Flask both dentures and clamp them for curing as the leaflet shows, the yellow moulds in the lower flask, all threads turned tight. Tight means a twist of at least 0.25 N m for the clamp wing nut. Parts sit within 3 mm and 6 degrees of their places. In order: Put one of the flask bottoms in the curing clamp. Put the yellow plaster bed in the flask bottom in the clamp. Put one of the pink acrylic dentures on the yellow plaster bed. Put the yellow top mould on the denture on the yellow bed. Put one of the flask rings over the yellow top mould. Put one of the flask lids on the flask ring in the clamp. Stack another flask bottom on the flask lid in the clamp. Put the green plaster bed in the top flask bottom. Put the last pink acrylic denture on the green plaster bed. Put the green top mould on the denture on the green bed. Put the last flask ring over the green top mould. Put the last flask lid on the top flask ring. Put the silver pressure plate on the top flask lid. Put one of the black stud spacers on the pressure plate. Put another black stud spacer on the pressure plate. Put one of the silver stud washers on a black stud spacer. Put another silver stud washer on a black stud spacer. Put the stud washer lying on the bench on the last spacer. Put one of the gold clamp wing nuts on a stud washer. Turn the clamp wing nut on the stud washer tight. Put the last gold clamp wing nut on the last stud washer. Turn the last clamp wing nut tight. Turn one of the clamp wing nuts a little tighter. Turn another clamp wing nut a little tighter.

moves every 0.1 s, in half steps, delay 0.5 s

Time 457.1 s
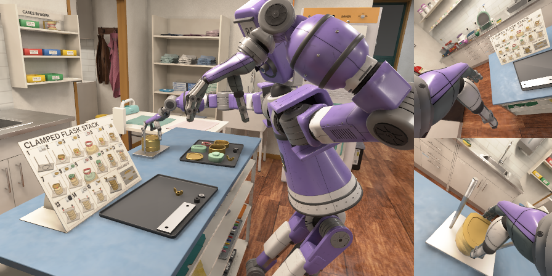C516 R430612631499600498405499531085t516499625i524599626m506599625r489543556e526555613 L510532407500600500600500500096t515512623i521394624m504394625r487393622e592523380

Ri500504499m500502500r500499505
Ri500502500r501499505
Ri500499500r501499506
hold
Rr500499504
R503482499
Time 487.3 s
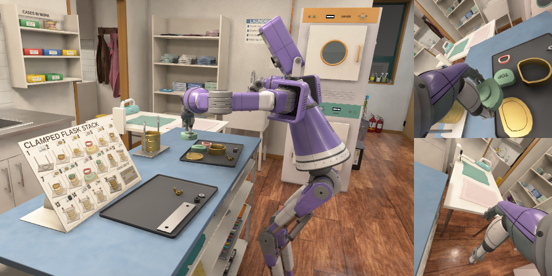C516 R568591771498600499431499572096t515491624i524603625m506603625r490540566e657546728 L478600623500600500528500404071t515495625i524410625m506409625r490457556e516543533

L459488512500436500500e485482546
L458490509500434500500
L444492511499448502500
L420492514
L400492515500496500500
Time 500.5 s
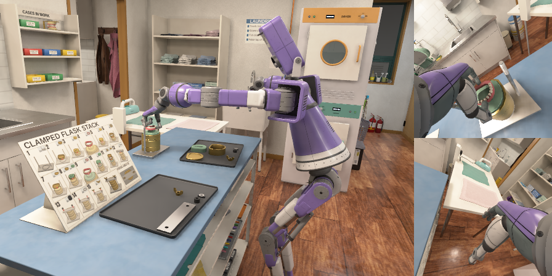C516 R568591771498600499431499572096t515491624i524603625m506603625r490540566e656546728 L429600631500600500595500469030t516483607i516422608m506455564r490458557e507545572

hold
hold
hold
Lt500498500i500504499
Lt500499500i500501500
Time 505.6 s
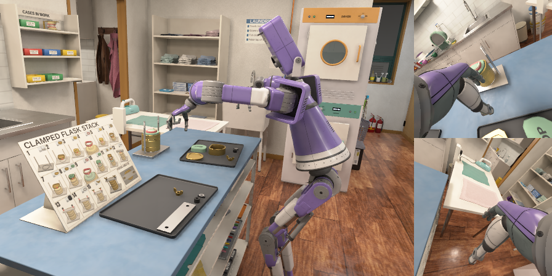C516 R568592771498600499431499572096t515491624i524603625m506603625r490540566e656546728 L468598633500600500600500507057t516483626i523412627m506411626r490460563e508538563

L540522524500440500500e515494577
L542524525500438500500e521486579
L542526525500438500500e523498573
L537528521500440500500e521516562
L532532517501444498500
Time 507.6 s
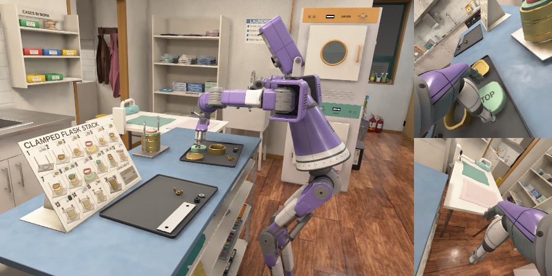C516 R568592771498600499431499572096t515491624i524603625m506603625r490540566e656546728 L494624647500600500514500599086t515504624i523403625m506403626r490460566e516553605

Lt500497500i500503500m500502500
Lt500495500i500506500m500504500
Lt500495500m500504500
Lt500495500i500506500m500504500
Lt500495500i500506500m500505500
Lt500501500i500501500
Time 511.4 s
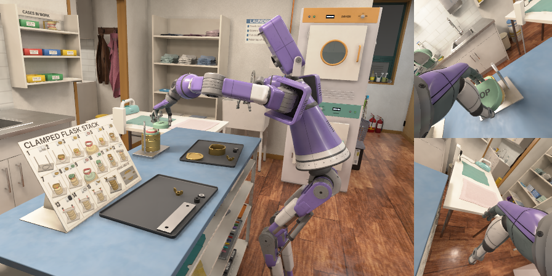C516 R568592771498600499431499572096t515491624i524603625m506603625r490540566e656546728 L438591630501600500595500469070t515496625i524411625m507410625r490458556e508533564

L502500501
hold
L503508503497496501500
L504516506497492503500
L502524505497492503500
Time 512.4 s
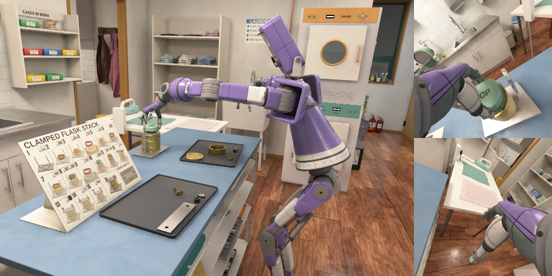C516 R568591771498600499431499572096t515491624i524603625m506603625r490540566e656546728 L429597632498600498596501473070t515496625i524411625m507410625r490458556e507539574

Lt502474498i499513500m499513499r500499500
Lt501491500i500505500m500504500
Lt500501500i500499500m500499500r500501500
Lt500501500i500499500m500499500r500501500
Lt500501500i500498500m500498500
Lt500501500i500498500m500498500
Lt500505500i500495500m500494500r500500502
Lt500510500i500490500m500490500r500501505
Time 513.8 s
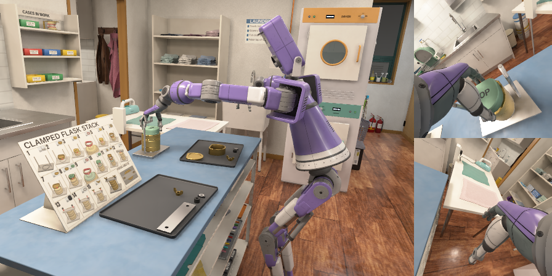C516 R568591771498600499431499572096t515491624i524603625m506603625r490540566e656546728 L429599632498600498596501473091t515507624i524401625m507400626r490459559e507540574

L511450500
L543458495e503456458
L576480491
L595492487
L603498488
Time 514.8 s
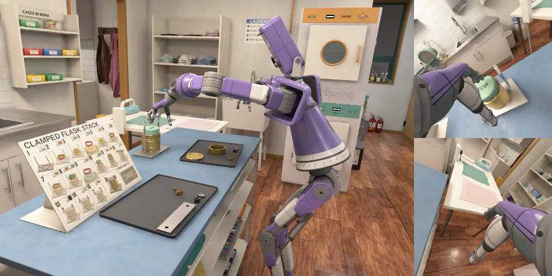C516 R568591771498600499431499572096t515491624i524603625m506603625r490540566e656546728 L446590630498600498596502473096t515509624i524398626m507398626r490460566e509529558

L597538516501498498500e496502516
L599538517501498498500e494506526
L595536515501498498500e493508529
L595538515e491514539
L592538516501498498500e491518550
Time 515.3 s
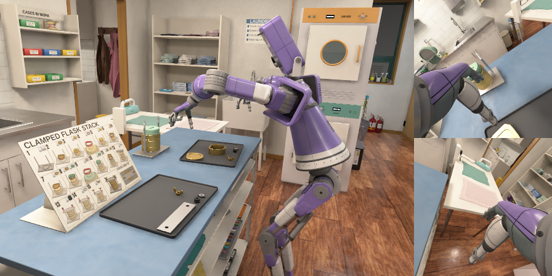C516 R568592771498600499431499572096t515491624i524603625m506603625r490540566e656546728 L475595631498600499597501474096t515509624i524398626m507398626r490460566e511528552

L595542515e491522557
L586540516501498498500e494524560
L567552511e495534556
L542554508e497536542
L523536502
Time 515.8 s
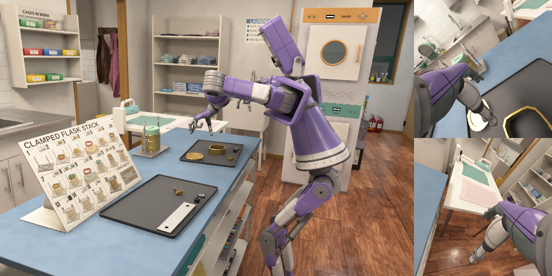C516 R568592771498600499431499572096t515491624i524603625m506603625r490540566e656547728 L501605635499600499597501476096t515509624i524398626m507398626r490460566e508531562

L506510500
hold
hold
L497514501500498500500
L496526500
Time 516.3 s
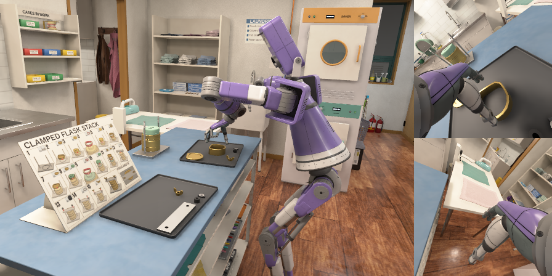C516 R568592771498600499431499572096t515491624i524603625m506603625r490540566e656546728 L519618638500600500597500477096t515509624i524398626m507398626r490460566e507539575

L496528499
L498520499
L500512500
L500504500
hold
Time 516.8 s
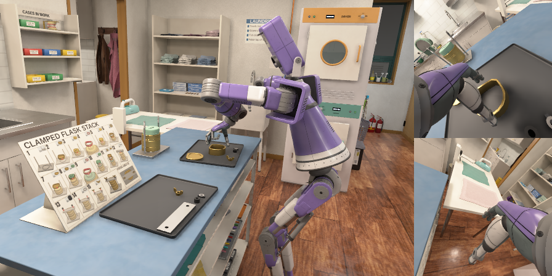C516 R568591771498600499431499572096t515491624i524603625m506603625r490540566e656546728 L519620638500600500598500478096t515509624i524398626m507398626r490460566e507541575

hold
Lt500494501i500502500m499504500
Li500502500
Lt499498500i500501499m500504499
Lt499501500i500495499m500505500
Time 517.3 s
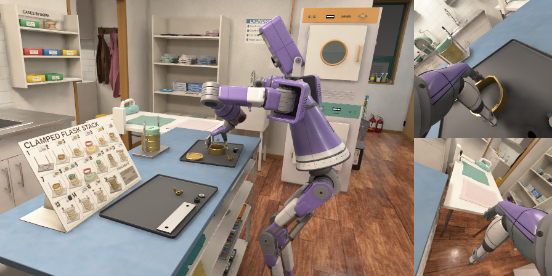C516 R568591771498600499431499572096t515491624i524603625m506603625r490540566e656546728 L519624638500600500598500478096t515509624i524398626m507398626r490460566e507543576

Lm500505500
Lm500506500
Lt500493502i500499500m500502500
Lt501480503i499506502m500508500r500499498
Lt501467503i499513503m500514500r500500497
Lt501465502i499514503m500517499
Lt500469501m500520498r500500497
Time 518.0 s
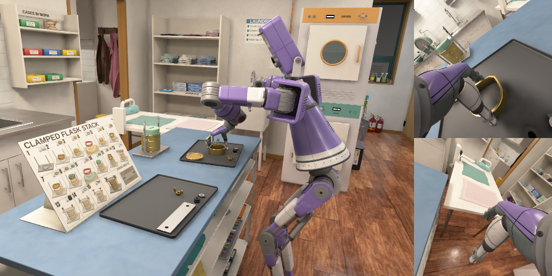C516 R568591771498600499431499572096t515491624i524603625m506603625r490540566e656546728 L519624638500600500598500478093t515509624i524399626m506404625r490460566e507543576

Lr500500497
hold
Lr500500497
hold
Lt498492499i498494498m498512500
Li499495498
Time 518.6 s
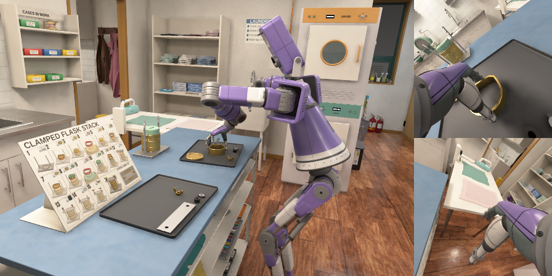C516 R568591771498600499431499572096t515491624i524603625m506603625r490540566e656546728 L519624638500600500598500478086t516504625i523401626m506404625r490460562e507543576

Lt499492500m498512500
Lt499491500i500496499
Li499495499
Lt499489500
Lt499489500
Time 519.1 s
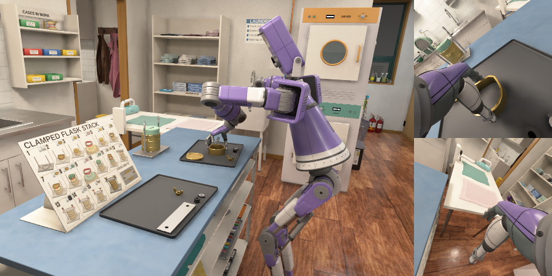C516 R568592771498600499431499572096t515491624i524603625m506603625r490540566e656546728 L519624638499600500598501478088t515505624i522399626m505404625r490460558e507543576

hold
hold
hold
Lt499497500i503508501m503500500r500500508
hold
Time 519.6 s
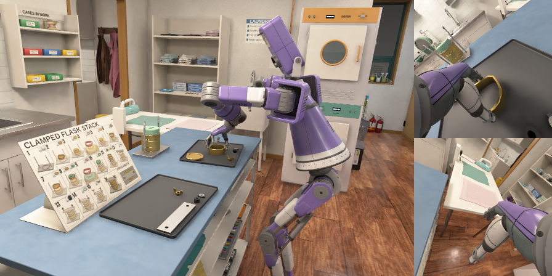C516 R568591771498600499431499572096t515491624i524603625m506603625r490540566e656546728 L519624638499600500598501478089t516503624i521395624m503403625r490460558e507543576

Li502507501m503500500
Lt499490501i500502501m501505500r500500501
Lt500477500i499508502m500511500r500500498
Lt502465498i498515503m499518500r500500497
L500494500t502463497i499517503m499519500r500500497
L496468499i499517502m500520499r500500497e501476492
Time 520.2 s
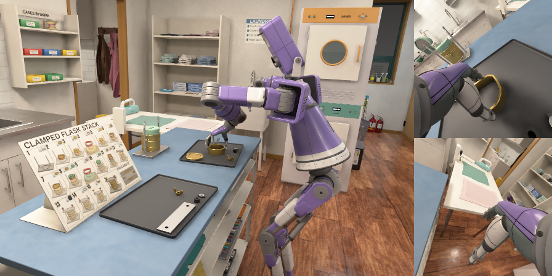C516 R568591771498600499431499572096t515491624i524603625m506603625r490540566e656546728 L519624638499600500598501478087t516502624i524400625m506400625r490460565e507543576

L487442499t503464497m500519499r500500497e501456481
L464434495r500500497e501454458
L435436490500502500500r500500497e504458439
L415442487500504500500e507460432
L411450485500506500500r500499498e509470437
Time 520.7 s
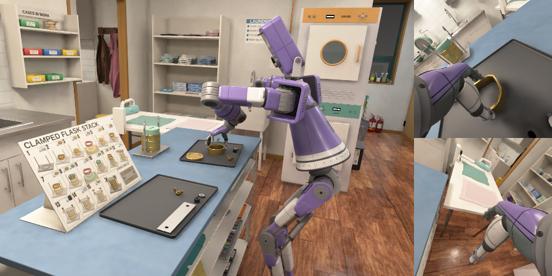C516 R568592771498600499431499572096t515491624i524603625m506603625r490540566e656546728 L519623638500600500598500478084t516500624i523400626m505401625r490460563e507541575

L410452484e510478446
L411452485502504501500e511480455
L407450486501504503500r500499499e510482463
L407450486499504502500e509488471
L409454486500504500500e506490483
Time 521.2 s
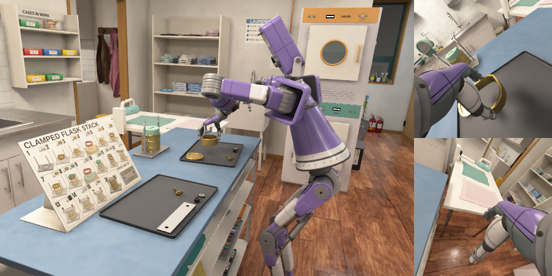C516 R568592771498600499431499572096t515491624i524603625m506603625r490540566e656546728 L503607636500600500597500476084t517500624i523401625m506401625r490460558e509531560

L409456486502506501500r499499499e504494489
L406458489e502492501
L404468493499504502500
L402476499
L399486502
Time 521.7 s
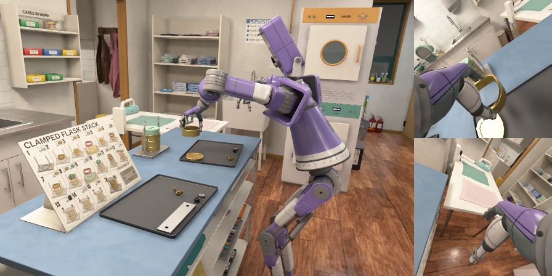C516 R568592771498600499431499572096t515491624i524603625m506603625r490540566e656546728 L478595632501600500596499472084t517500624i523401625m506401625r490458557e511527551

L397492505
L400498509
L417506509e490526569
L439512509e496524561
L466508504e496518537
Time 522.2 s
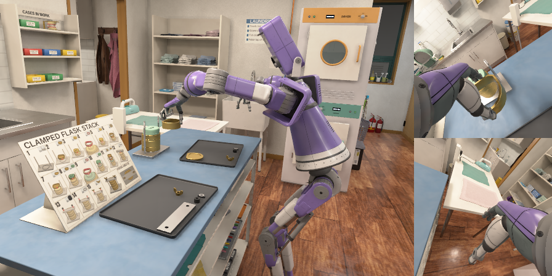C516 R568591771498600499431499572096t515491624i524603625m506603625r490540566e656546728 L452587629501600500595499468084t517500624i523401625m506401625r489457556e510528557

L490500503e499504513
hold
L502496501
hold
hold
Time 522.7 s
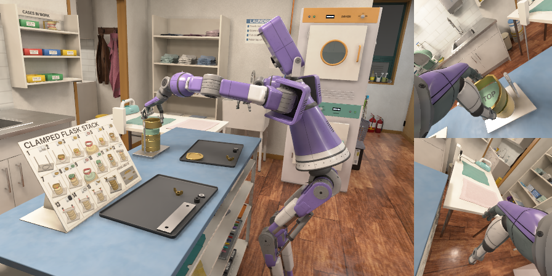C516 R568592771498600499431499572096t515491624i524603625m506603625r490540566e656546728 L429589631501600500595499468084t517500624i523401625m506401625r489457556e508535573

L504506501500504500500
L506514500500506500500
L504522500
L502524501
L500526500
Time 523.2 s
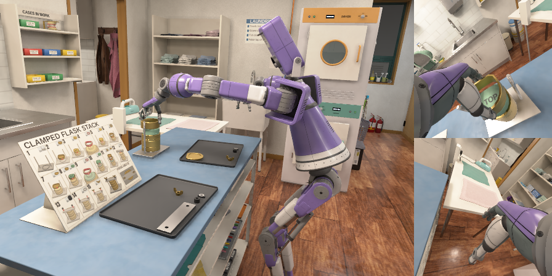C516 R568592771498600499431499572096t515491624i524603625m506603625r490540566e656546728 L429589631500600500595500468084t517500624i523401625m506401625r489457556e508535573

L501526498
L501514498
hold
hold
hold
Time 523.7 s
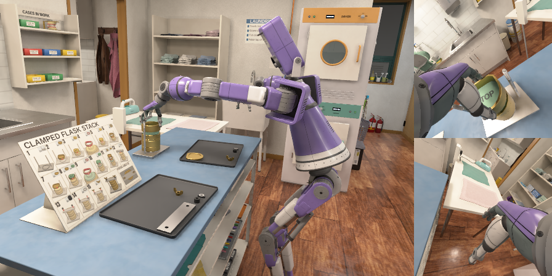C516 R568592771498600499431499572096t515491624i524603625m506603625r490540566e656546728 L430595631500600500594500466084t517500624i523401625m506401625r489457556e507538572

L500502500t500481500i500508501m500510500
Lt501500500i500501500m500501500
Lt500501500i500499500m500499500
Lt500501500i500498500m500498500
Lt500501500i500500501m500498500
Lt500502500m500497500
Lt499507500i500498500m500495500r500501504
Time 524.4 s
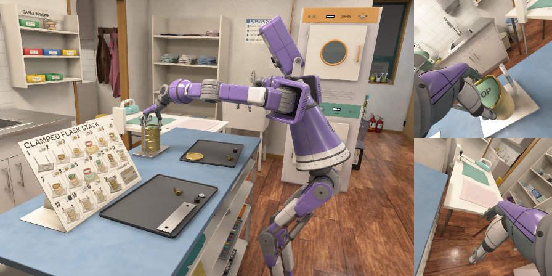C516 R568592771498600499431499572096t515491624i524603625m506603625r490540566e656546728 L430597631500600500594500466086t517501624i523400625m506401625r489457556e507539572

Lt498506500i500496499m500497500r501502506
Li500496498m501500500r501503507
Li500498499m501502500r500501505
Lt499500500i500501500r500500504
hold
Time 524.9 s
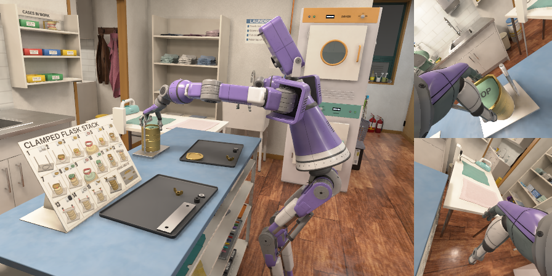C516 R568592771498600499431499572096t515491624i524603625m506603625r490540566e656546728 L430598631500600500594500466094t517506624i523397625m506396625r489457557e507539572

L502484501
L504456500i501498499
L524448492i501496499
L558464484i501497499e508456435
L583486474i500499499e512458419
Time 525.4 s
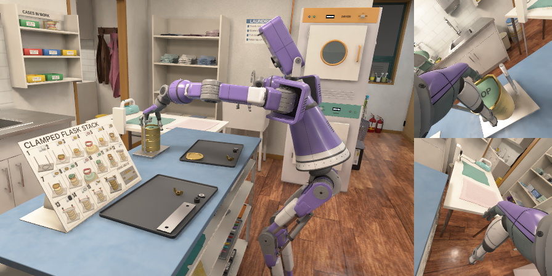C516 R568592771498600499431499572096t515491624i524603625m506603625r490540566e656546728 L429598631500600500594500466096t515510624i523397625m506397625r490459565e507539572

L595496470e515472416
L600508470e516484425
L600520470499496497500e514494435
L595534470499488497500e513504449
L586552471499482497500e507514464
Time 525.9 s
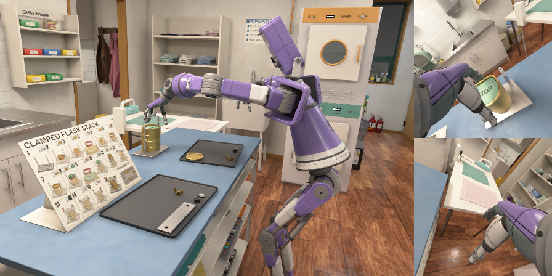C516 R568591771498600499431499572096t515491624i524603625m506603625r490540566e656546728 L441588628499600500594501466096t515509624i524399626m506397625r490459566e509530559

L581560473501478498500e504516478
L577566474501476498500e501522485
L576570476500478500500e497526497
L571572476498478499500e493526506
L558570482501482498500
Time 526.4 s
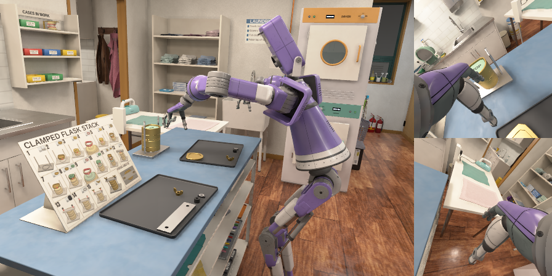C516 R568592771498600499431499572096t515491624i524603625m506603625r490540566e656546728 L467596620500600500597500474096t515509624i523402627m507397625r490459566e513529543

L539570487501488498500
L520554493498494499500
L510526497
hold
hold
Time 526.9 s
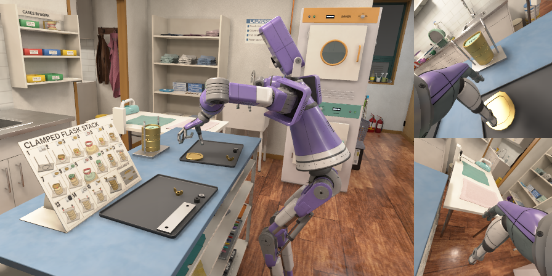C516 R568591771498600499431499572096t515491624i524603625m506603625r490540566e657546728 L487615614500600500600500494095t515509624i523402627m507397625r490459566e512537542

L500518500500498500500
L499534502500496500500
L501536503
L500528500
L500516500i500496499
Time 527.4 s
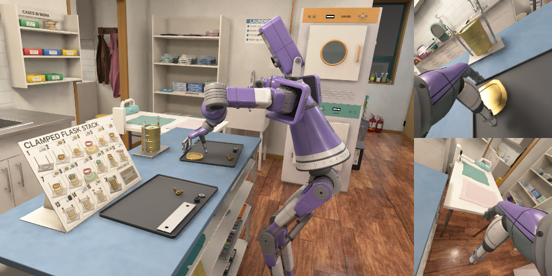C516 R568591771498600499431499572096t515491624i524603625m506603625r490540566e656546728 L490622613500600500600500497095t515509624i523402627m507397625r490459566e511541544

Li500496499
hold
hold
Lt500494500i500504500m500506500
hold
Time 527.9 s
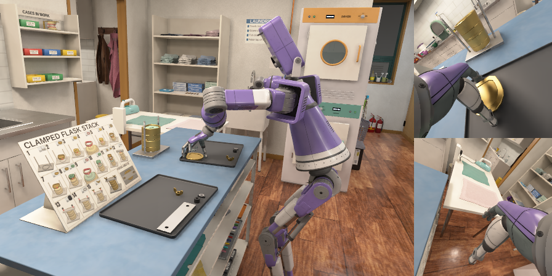C516 R568591771498600499431499572096t515491624i524603625m506603625r490540566e656546728 L489629613500600500600500499096t515509624i523400626m507397625r490459566e510545546

Lt500495500i500504500m500506500
Lt499500500i500504500m500506500
Li500505500m500501500
Lt500491502i500502501m500503501
Lt501476502i500507502m500508501r500500498
Lt502464499i499513502m500515500r500500497
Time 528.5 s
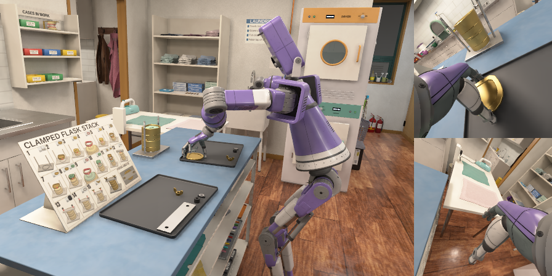C516 R568591771498600499431499572096t515491624i524603625m506603625r490540566e656546728 L490629613500600500600500499089t515505624i523401625m506401625r490459566e510545546

Lt502464498i499517501m500518499
Lr500500497
Lr500500497
Li499517502m499518499
Lr500500497
L500496500
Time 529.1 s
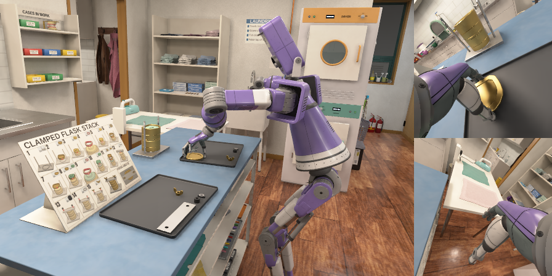C516 R568591771498600499431499572096t515491624i524603625m506603625r490540566e656546728 L490629613500600500600500499084t515501625i523402626m507402625r490459563e510545546

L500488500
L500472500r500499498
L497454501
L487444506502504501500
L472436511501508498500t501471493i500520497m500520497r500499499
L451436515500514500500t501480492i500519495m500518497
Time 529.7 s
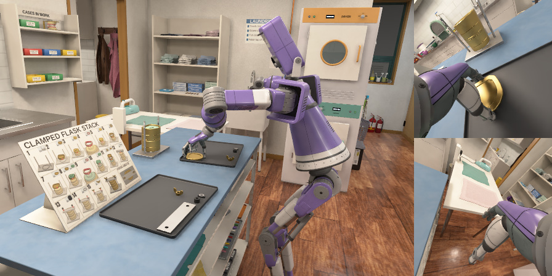C516 R568592771498600499431499572096t515491624i524603625m506603625r490540566e656546728 L490629613500600499600500498084t516501625i523402626m506402625r490459558e511545546

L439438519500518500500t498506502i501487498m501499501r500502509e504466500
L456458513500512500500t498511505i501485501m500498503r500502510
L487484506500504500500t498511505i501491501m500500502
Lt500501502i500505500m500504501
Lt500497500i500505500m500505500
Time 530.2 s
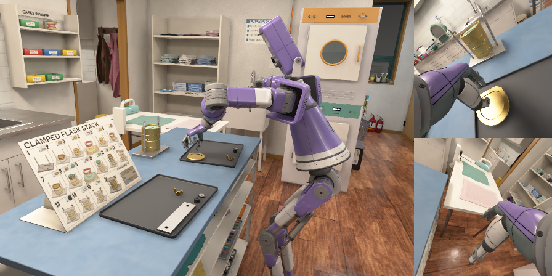C516 R568591771498600499431499572096t515491624i524603625m506603625r490540566e657546728 L485615615500600500600500494023t517463621i523426626m506425623r490458556e512538542

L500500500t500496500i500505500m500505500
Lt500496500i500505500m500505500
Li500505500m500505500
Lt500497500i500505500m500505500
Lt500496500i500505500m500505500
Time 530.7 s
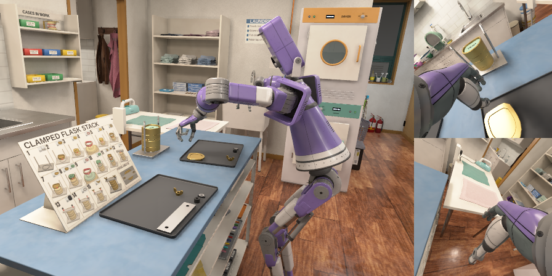C516 R568591771498600499431499572096t515491624i524603625m506603625r490540566e656546728 L478608617500600500599500487030t515469624i524420625m506429625r490460566e512535542

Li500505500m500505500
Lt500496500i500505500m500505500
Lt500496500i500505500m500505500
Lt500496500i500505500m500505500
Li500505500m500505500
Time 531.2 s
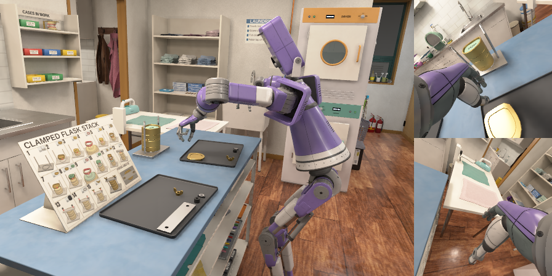C516 R568591771498600499431499572096t515491624i524603625m506603625r490540566e656546728 L478608617500600500599500487017t515464624i524427625m506437625r490460566e512535542

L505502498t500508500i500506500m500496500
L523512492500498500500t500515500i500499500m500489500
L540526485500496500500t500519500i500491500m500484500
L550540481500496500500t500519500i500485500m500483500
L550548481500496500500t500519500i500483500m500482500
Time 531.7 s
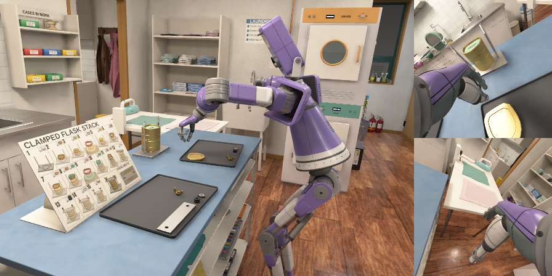C516 R568591771498600499431499572096t515491624i524603625m506603625r490540566e656546728 L478608617500600500599500487004t515458625i524435626m506444625r490460566e512535542

L535548486500496500500t500519500i500483500m500482500e497516501
L520542493t500519500i500482500m500482500e496514511
L510526497t500518500i500483500m500482500
Lt500514499i500488500m500484499
Lt500509499m500490500
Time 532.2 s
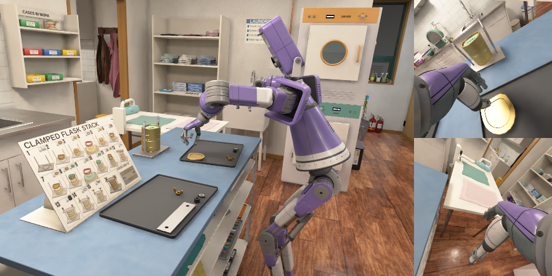C516 R568591771498600499431499572096t515491624i524603625m506603625r490540566e656546728 L487614614500600500599500489037t515479625i524426626m506427625r490460566e513539540

L500500500i500495499
L500504500m500499500
L500520500498500499500
L498534499
L497534501
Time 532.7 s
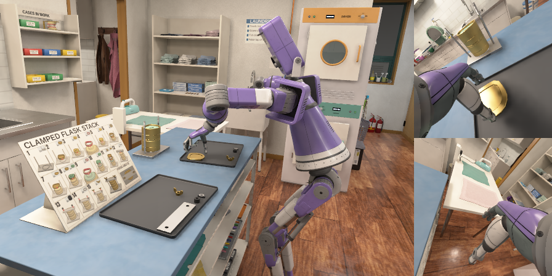C516 R568591771498600499431499572096t515491624i524603625m506603625r490540566e656546728 L491621612500600500600500491091t515506625i524401626m506399625r490460566e512541541

L500528500
L500514500
L500504500
hold
hold
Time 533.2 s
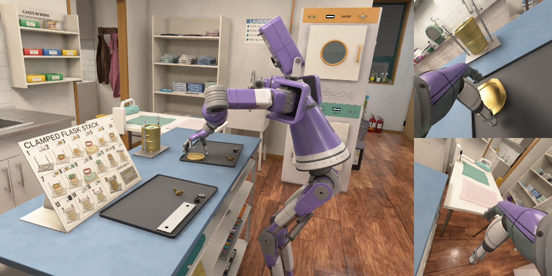C516 R568592771498600499431499572096t515491624i524603625m506603625r490540566e656546728 L491626612500600499600500491096t515509624i524397625m506397625r490460566e512544543

Lt500496500i500505500m500504500
Lt500494500i500507500m500505500
Li500506500m500505500
Lt500501500i500506500m500506500
Li500501500m500506500
Lm500506501
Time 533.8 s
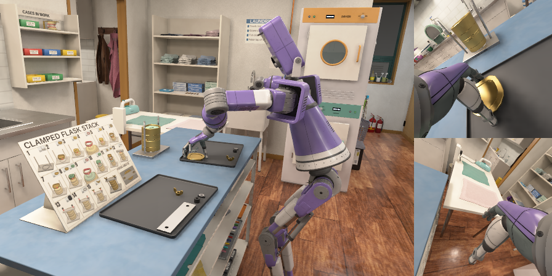C516 R568591771498600499431499572096t515491624i524603625m506603625r490540566e656546728 L491629612500600499600500491095t515508624i524398625m506398625r490460566e511545543

Lm500506501
Lt500489502i500507501m500504500r500500499
Lt500476502i499513501m500509499r500500497
Lt501464501i499518501m500515499
Lt501464501i499519501m500517499r500500497
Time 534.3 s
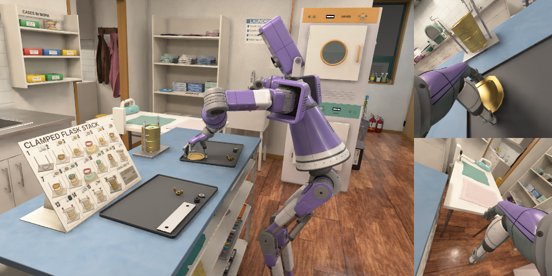C516 R568591771498600499431499572096t515491624i524603625m506603625r490540566e656546728 L490629612500600499600500491089t515508624i524404625m506404625r490460566e511545543

Lt502465500r500500497
hold
Lr500500497
hold
L500500500r500499497
L500492500
L500480500
